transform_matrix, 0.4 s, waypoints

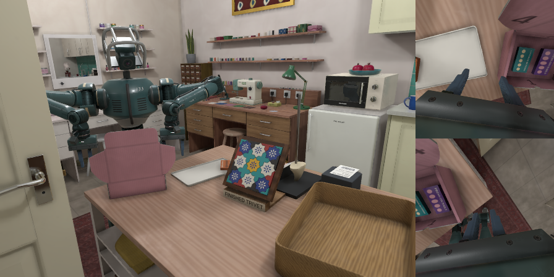R 437 -197 128, -1 0 -100, 4 -100 0, 24. L 443 181 128, 1 -2 -100, -10 -99 1, 68. Base. Camera 1650 55 557, -93 22 -29, 25 97 -4
right matrix: 0.999 0.041 -0.008 0.437 0.041 -0.999 -0.003 -0.197 -0.008 0.003 -1.000 0.128; gripper: 0.024
left matrix: 0.995 -0.099 0.012 0.443 -0.099 -0.995 -0.015 0.181 0.014 0.014 -1.000 0.128; gripper: 0.068
base: 0.000 0.000 0.000

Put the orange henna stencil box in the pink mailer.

right matrix: 0.999 0.041 -0.007 0.437 0.041 -0.999 -0.004 -0.197 -0.007 0.004 -1.000 0.128
left matrix: 0.975 -0.220 0.006 0.413 -0.220 -0.975 -0.008 0.322 0.007 0.007 -1.000 0.117
